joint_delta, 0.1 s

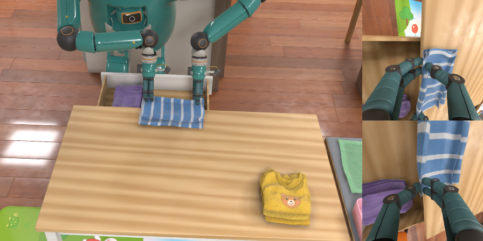R joints 100 16 -73 95 56 -95 97, 454 114 818, 34 0 -94, 94 1 34, 0, tips 0 -11 146, 12 6 147, -12 7 148. L joints 103 93 -99 130 -117 56 71, 458 306 818, 34 0 -94, 94 -1 34, 1, tips 0 13 145, 12 -6 145, -12 -4 146. Torso joints 411. Base. Camera 1845 270 1993, -73 -1 -68, -4 100 2

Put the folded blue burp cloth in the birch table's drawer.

R486494493519492494522500t500515493i500488494m500487494 L479510494524465494524499t500489494i500507497m500510495 B500500500
